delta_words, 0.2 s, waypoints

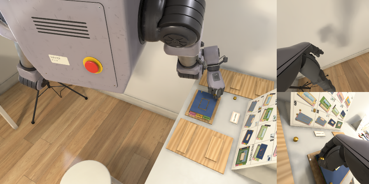R 370 837 756, 0 100 1, 19 1 -98, 8, tips 14 36 124, 21 58 125, 5 59 125, -12 43 56, -28 41 51. L -374 726 1042, 0 100 0, -28 0 -96, 96, tips 15 12 123, 26 -105 124, 5 -106 125, -16 -106 122, -40 -102 103. Base. Camera 1619, -4 73 69, 100 5 0

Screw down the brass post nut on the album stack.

R left 1 up 1 cw 2 close 2t499499500i500500499m500500500r500500500l500500500 L right 0 tipaway 0 B500500500
